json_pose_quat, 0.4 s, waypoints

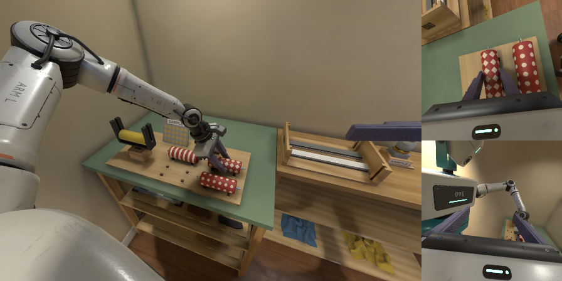R 354 -68 370, -44 90 -7, 89 44 8, 128. L 544 232 47, 32 -34 -88, -94 -22 -25, 47. Camera 143 46 509, 67 42 -62, 53 -85 0
{"right": {"position": [0.354, -0.068, 0.370], "rotation": [0.563, -0.362, -0.635, -0.384], "gripper": 0.128}, "left": {"position": [0.544, 0.232, 0.047], "rotation": [0.030, 0.742, -0.625, 0.238], "gripper": 0.047}}

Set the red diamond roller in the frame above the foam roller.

{"left": {"position": [0.540, 0.243, 0.118], "rotation": [0.030, 0.742, -0.625, 0.239], "gripper": 0.042}}
